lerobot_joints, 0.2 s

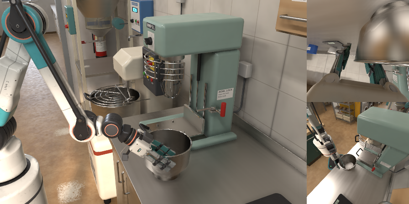R joints 64 28 161 -2 38 9, 298 -564 132, 32 -72 -61, 94 34 9, 50. Torso joints 174. Camera -500 -857 769, 83 36 -42, 40 -92 -1
{"j1.pos": 64.1, "j2.pos": 27.9, "j3.pos": 160.5, "j4.pos": -2.3, "j5.pos": 37.8, "j6.pos": 9.3, "grip.pos": 42, "t1.pos": 174.0}

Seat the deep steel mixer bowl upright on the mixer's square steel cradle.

{"j1.pos": 64.1, "j2.pos": 28.0, "j3.pos": 160.5, "j4.pos": -2.3, "j5.pos": 37.8, "j6.pos": 9.3, "grip.pos": 8, "t1.pos": 174.0}
